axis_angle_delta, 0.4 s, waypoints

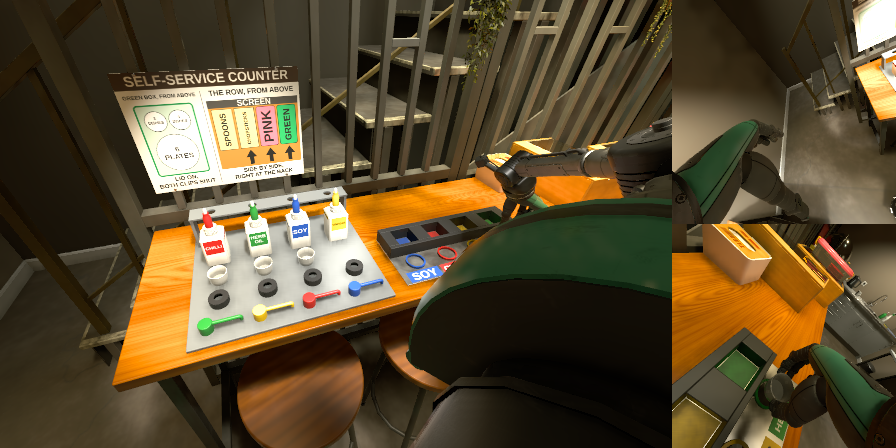R 174 -846 57, 0 0 -100, -36 -93 0, 35, tips 15 22 124, 24 71 125, 6 72 125, -11 43 56, -22 42 51. L 325 375 537, 0 0 -100, -100 0 0, 96, tips 15 12 123, 21 -106 124, 4 -106 125, -13 -107 122, -28 -104 102. Base. Head -45 36. Camera 67 -62 524, 57 -57 -59, -71 -71 1

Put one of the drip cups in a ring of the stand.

right position: 0.1 0.1 -2.0; rotation: 0.07 -0.01 -1.00 0.5; gripper: 2.0; thumb: 0.1 1.1 -0.2; index: 0.0 -0.5 -0.1; middle: 0.0 -0.6 -0.2; ring: 0.0 0.0 0.0; little: 0.0 0.0 0.0
left position: 0.0 0.0 0.0
base: 0.0 0.0 0.0
